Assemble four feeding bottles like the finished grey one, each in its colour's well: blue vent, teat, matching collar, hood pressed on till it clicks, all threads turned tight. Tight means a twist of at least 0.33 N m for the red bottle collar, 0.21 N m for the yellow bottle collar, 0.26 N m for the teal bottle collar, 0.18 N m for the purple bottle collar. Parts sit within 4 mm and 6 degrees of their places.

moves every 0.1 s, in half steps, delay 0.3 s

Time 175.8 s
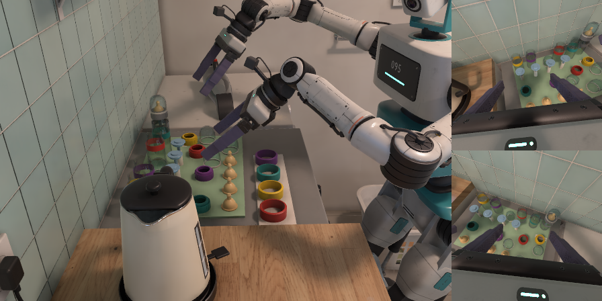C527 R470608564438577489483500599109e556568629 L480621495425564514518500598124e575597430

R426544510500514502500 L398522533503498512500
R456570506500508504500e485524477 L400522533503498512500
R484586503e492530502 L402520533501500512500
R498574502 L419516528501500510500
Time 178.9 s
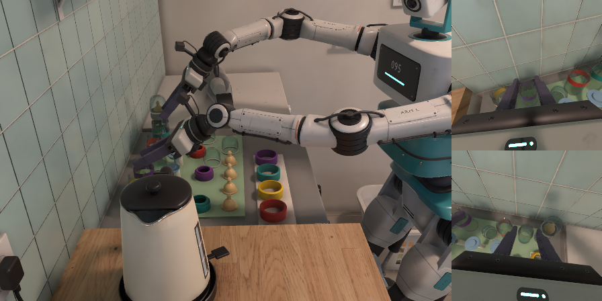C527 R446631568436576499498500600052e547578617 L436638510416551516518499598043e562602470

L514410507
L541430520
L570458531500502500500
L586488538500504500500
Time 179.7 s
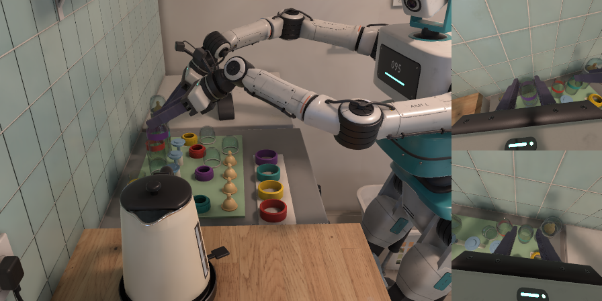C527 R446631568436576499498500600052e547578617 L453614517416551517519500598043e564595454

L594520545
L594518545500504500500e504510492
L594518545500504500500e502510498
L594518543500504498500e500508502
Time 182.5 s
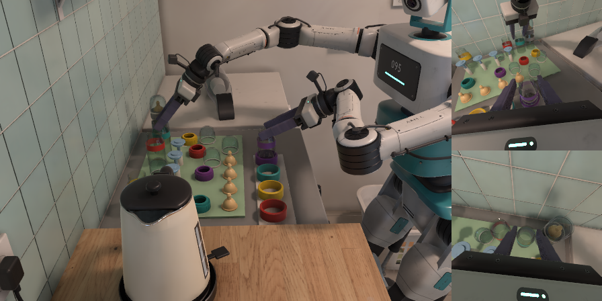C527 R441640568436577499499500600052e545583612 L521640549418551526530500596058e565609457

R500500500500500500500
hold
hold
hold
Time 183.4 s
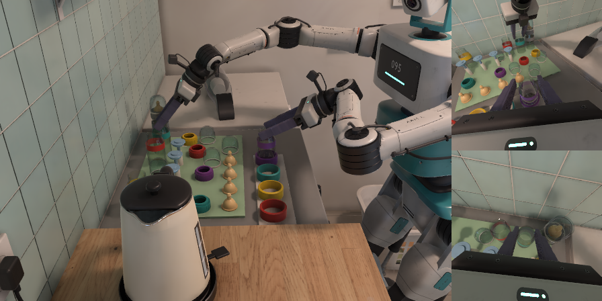C527 R441640568436577499499500600044e545583612 L521639549418551526530500595058e565608457

R500450500 L450442464500496500500e503466472
R500432500 L425472450500494500500
R504418496 L413492440500494500500
R514410493 L413502438500494500500
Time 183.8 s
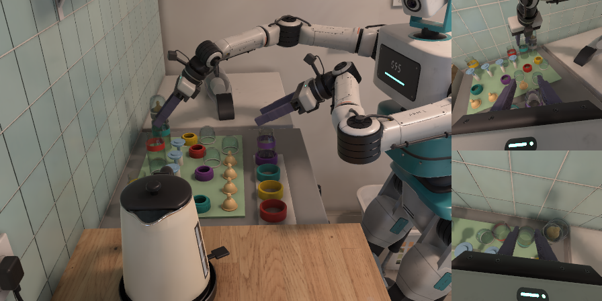C527 R441634568436577499499500600044e545581612 L515625545418551524528500596058e564600454

R541428480500498500500 L413508438500494500500
R566454467500496500500 L413510440500494500500
R580486458500494500500 L413510440500494500500
R588508454500494498500e516480531 L413508438500494502500e505496482
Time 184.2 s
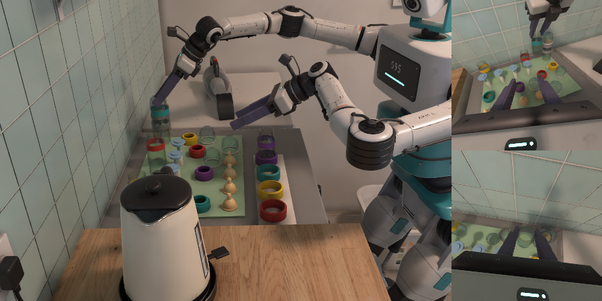C527 R445617566436577498498500600044e547573613 L496625532417552520523500597058e567600445

R590518453500496498500 L411508438500494502500
R590520453500496498500 L413508438500494500500
R590522453500494498500 L413510440500494500500
R590520453500494498500 L413510440500494502500
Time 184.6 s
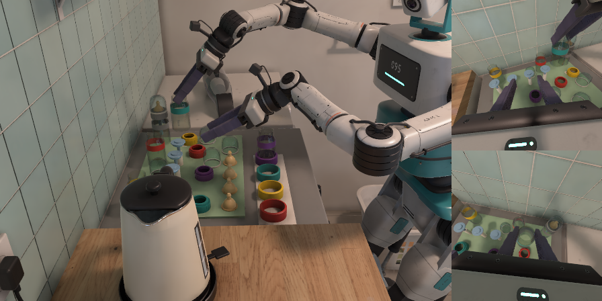C527 R463616556435576496494500600044e551569620 L476627518416552516519500598058e569600441

R590518453500494498500 L413510440500494502500
R592518451500494498500 L413508440500492500500
R592518451500494498500e499484482 L413508440500492500500
R590518453500494498500 L417508444500494502500
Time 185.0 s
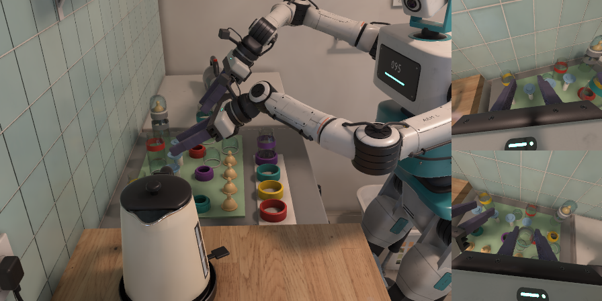C527 R483620546436576493490500599044e552567621 L457629505415552512514500599058e568600444

R590518453500494498500 L432506455500496502500
R590518453500496500500 L450504468
R590520453500496500500 L475502485500498500500
R584520454500494498500
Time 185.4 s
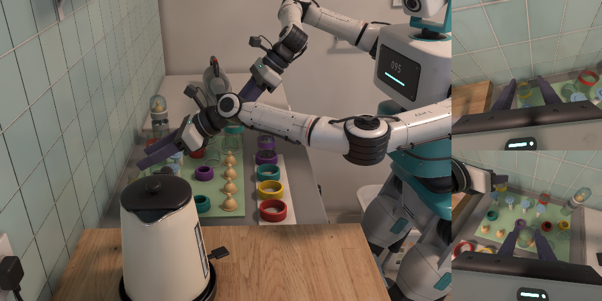C527 R503624535436577490485500599044e551565617 L439631492415552508510500600058e564599454

R560526467
R533532482e493502472
R512524493500498500500 L498500500
hold
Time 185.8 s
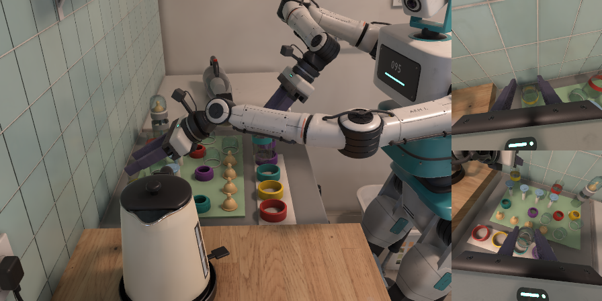C527 R520629526437577488482500598044e549564607 L436631490415552508509499600058e563598457

L500500502
hold
hold
hold
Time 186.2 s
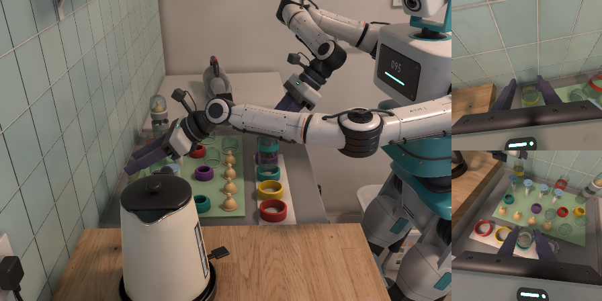C527 R522632525437577488481500598044e548564605 L436631490415552508509500600058e563598457

R500514498 L500514502
R502530498 L500526502
R500536498 L500534502
R500532498 L502534500
R502524500 L502526500
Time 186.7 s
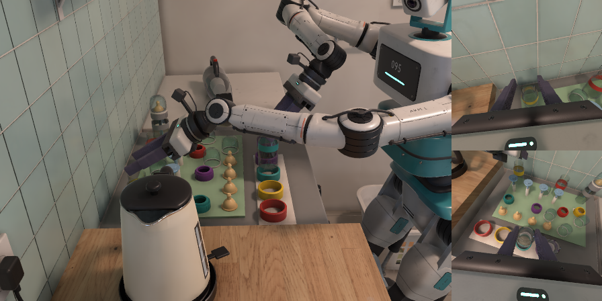C527 R522634525437577488481500598044e548566605 L436633491415552508509499600058e563600458

R500516500 L500516500
L500510500
hold
hold
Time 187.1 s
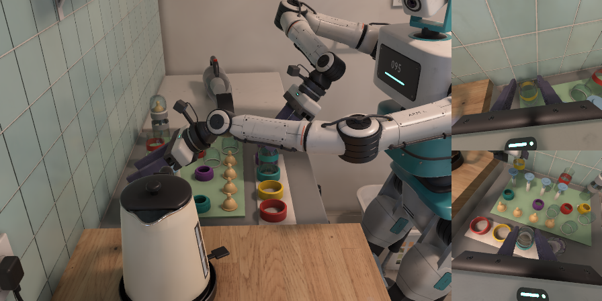C527 R522640525437577488481500598044e546569604 L436639491415552508509500600058e564602458

R500500500500500500512 L500498500500500500480
hold
hold
hold
hold
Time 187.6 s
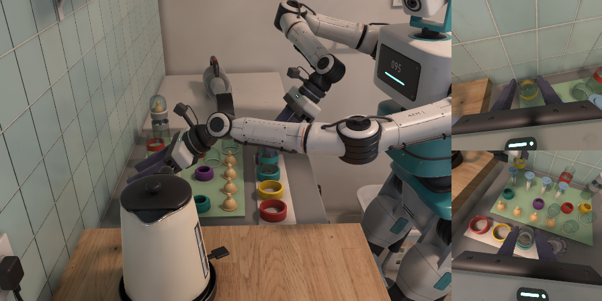C527 R522641525437577488481500598044e546569604 L436640491415552508509500600058e564603458

hold
R500496502 L500498500500500500492
R500480502 L500486500
R498460500 L500468500
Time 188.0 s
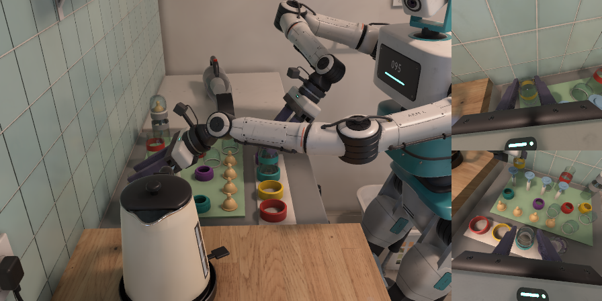C527 R522641525437577488481500598056e546569604 L436640491415552508509500600044e564602458

R486438503e515466515 L500446500
R468426510 L502426500
R439444521 L510412501
R413474528500498500500 L522408503
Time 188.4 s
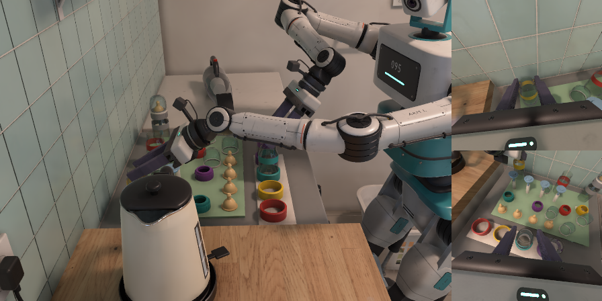C527 R520632525437577488481500598056e548565606 L436633491415552508509500600043e563599458

R403498531 L548434508500498500500e513468449
R403508531500498500503 L577468510500496500500e524482427
R403510531 L595496511500496500500
R402512533500498502500 L601512515500496500500
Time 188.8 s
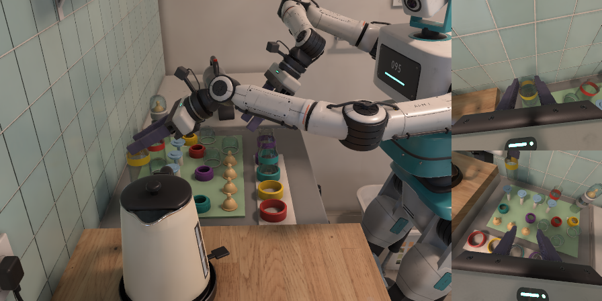C527 R503625531438577487480500598056e550566614 L442615492415552507508500600043e565591451

R398510533500498502500e499516510 L603522517500496498500
R396512533 L605522515500496498500
R398510533500498502500 L605522515500496498500
R398512533 L605522515500496498500
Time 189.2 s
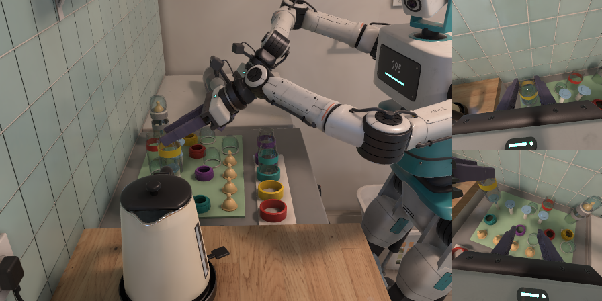C527 R482627538438577487479500598059e550570617 L464616495414551504505500600043e571592436

R397510531500498502500 L603522515500496498500e517504475
R399512531 L603522515500496498500
R415510526498498502500 L605520515500496498500
R437506519 L605522517500496498500
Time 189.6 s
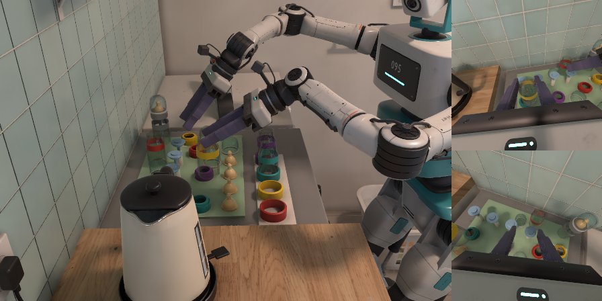C527 R462629545438577486478500598059e548574616 L484619497414551502502500600043e575595430

R466502510 L605522517500494498500
R488500501 L603524515e493512512
L577532512500496500500e491512514
L542540508e493506512
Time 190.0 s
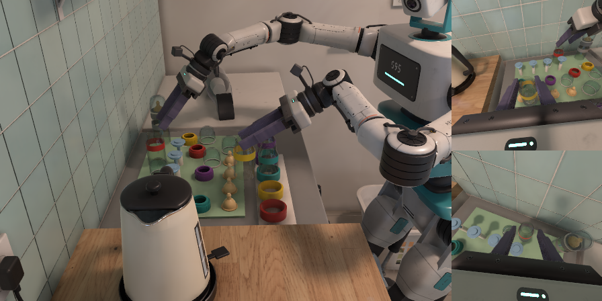C527 R445631551438577485477500597059e545580608 L510624501414551499499500600043e577597427

L516532505e496502506
hold
R502502500 L502504502
hold
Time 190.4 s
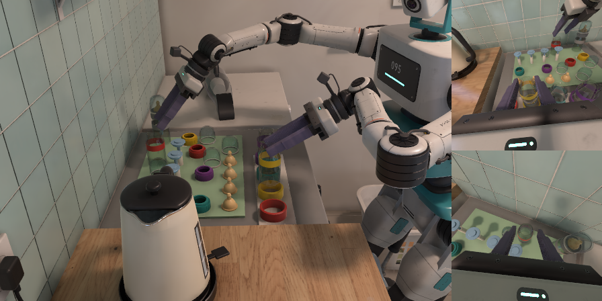C527 R444631550437577485477500597059e545580608 L521630502414551497497500600043e576599429

hold
R488506495 L500512500
R472516491 L500528502
R469530490 L498536502
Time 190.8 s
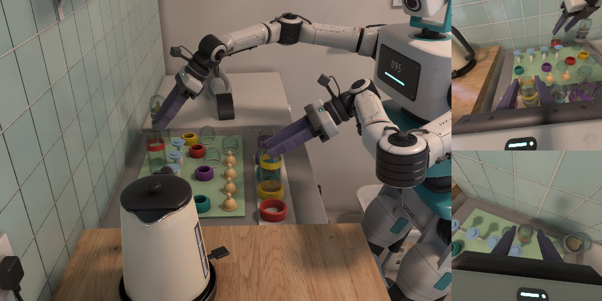C527 R445631550437576485477500597059e545580608 L521631503414551498497500600043e576599429

R480538493502498500500 L498534502
R490532497 L500526500500500498500
R496522498 L502518500
R498514500 L502510500
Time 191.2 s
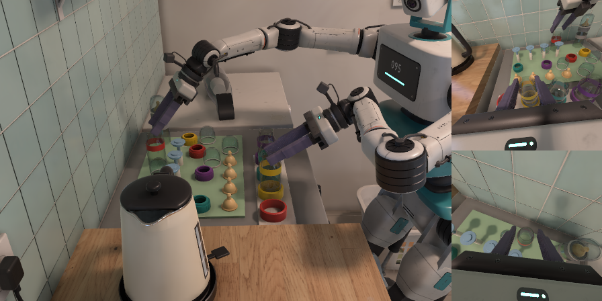C527 R439637549438577485476500597059e543584601 L521638503414551497497500600043e576603429

R500506502
hold
R500498500500500500480 L500500500500500500514
hold
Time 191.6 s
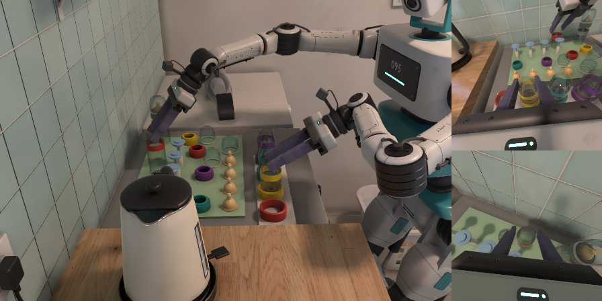C527 R439641548438577485476500597059e543586601 L521640503415552497497500600043e576604429

R500500500
hold
R500500500 L500498500
R500488500 L500484500
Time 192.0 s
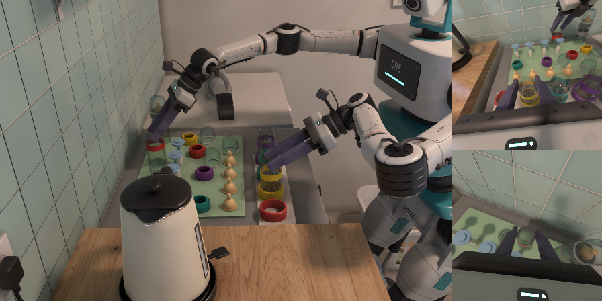C527 R439640548438577485476500597044e543586601 L521640503415552497497500600057e576604429

R500474500500500500493 L500466498
R500450500500500500504 L499456474500506494500
R500432500 L495454444499514488500
R502414498 L494464418499520484500e595450397
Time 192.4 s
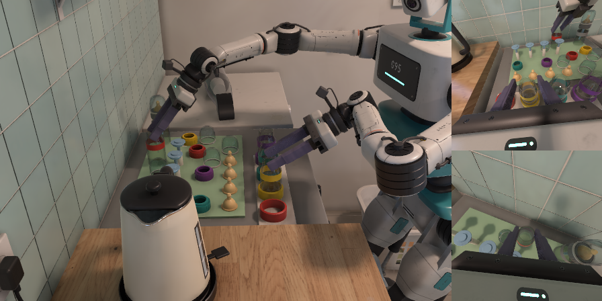C527 R439638548438577485476500597043e543584601 L521637503415552498497500600057e576602429

R506404494 L495480404499522480500
R525416479e510452496 L497486400499524480500
R550438457500498500500e513454513 L497486398497524480500
R567474447500496500500e509468522 L497486396495524480500
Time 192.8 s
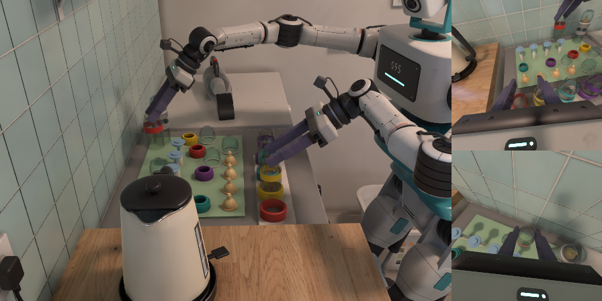C527 R439620548438577485476500597043e544577598 L520629487422562508510501599057e595593410

R575504438500494500500 L495488396495524478500
R579520434500494498500 L495488396493524478500
R579522434500494498500 L497488398493524480500
R581524434500494498500 L498488416493520484500
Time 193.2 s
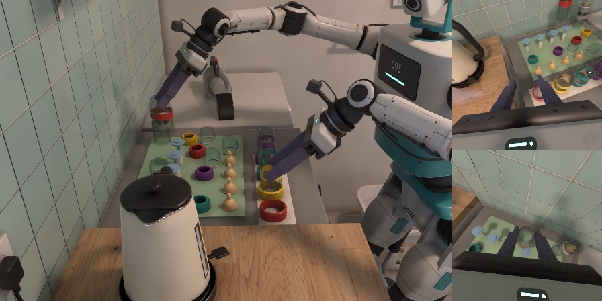C527 R453613537438576483473499596043e546570602 L519626464434573519528500596057e616589399

R581524434500494498500 L499492438493516488500
R579522434500494500500 L500498466496510492500
R579520432500494500500
R581520434500494498500
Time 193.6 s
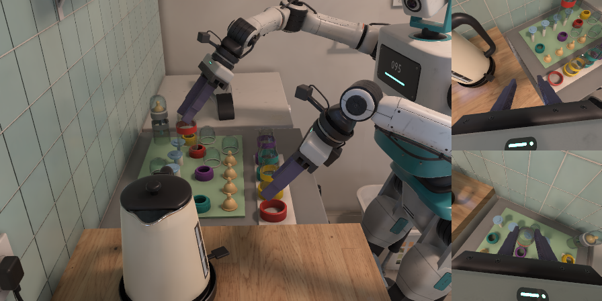C527 R470618522439577481469500595043e547568602 L518623445447581525543500590057e620588398

R581522434500494498500
R581522432500494500500e502492460 L500500500
R581522434500494500500e504490454
R579522434500494498500
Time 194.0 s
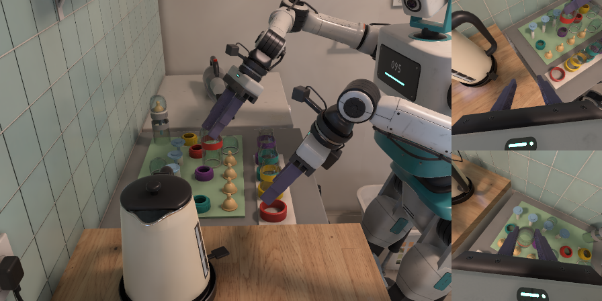C527 R488622507440577478465500594043e546567595 L518623444449582525544500590057e619588398

R579522434500494498500
R581522434500494500500
R581522434500494500500
R565518445500494500500
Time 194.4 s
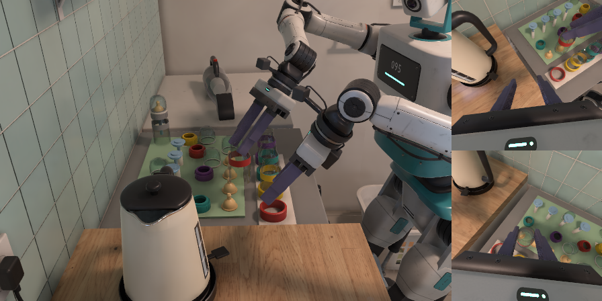C527 R505627493441577476461500592043e547566584 L518623444449582525544500590057e619588398

R546512460
R527506479498498498500
hold
hold
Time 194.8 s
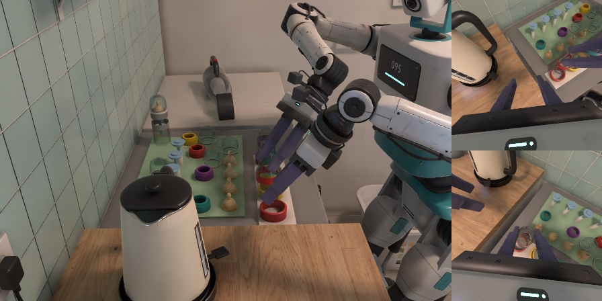C527 R520631481442577474458499591043e549567572 L518623444449582525544500590057e619588398

hold
R500516498
R500532496500500502500
R500538496
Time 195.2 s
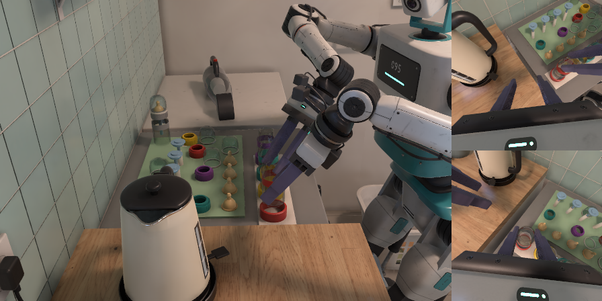C527 R521631480442577473458500591043e549567572 L518623444449582525544500590057e619588398

R500532498
R500524502
R500516500500500500515
R500510500
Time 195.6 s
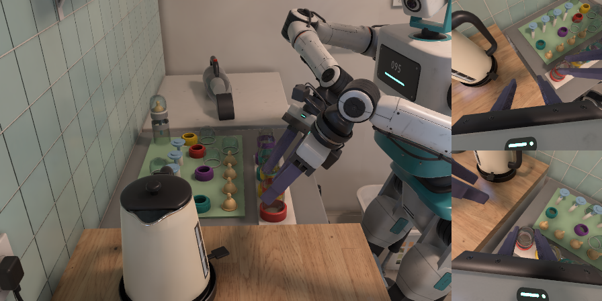C527 R521638479442577473458500591043e549570570 L518623444449582525544500590057e619588398

hold
hold
hold
hold
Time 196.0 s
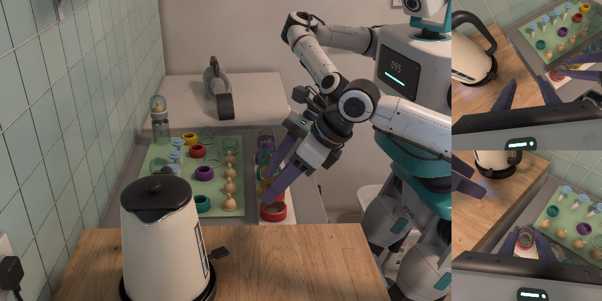C527 R521641479442577473458500591043e548572570 L518623444449582525544500590057e619588398

R500496500 L498500502
R500480500e504482502 L485504511500498500500
R498460502 L469508522500494502500
R489438513 L448512539500490502500
